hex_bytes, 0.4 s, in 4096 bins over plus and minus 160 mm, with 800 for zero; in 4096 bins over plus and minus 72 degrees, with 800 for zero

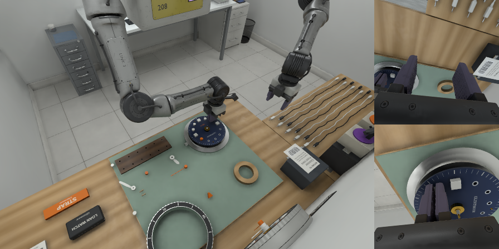R 130 689 621, 0 100 -1, 56 0 -83, 3. L 384 564 604, 0 100 1, 63 0 -78, 60. Base. Camera 756, 1 77 64, 100 -2 0

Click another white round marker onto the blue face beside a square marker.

65C89C67B7FE80181BC0D8008008008008008005C9800800800
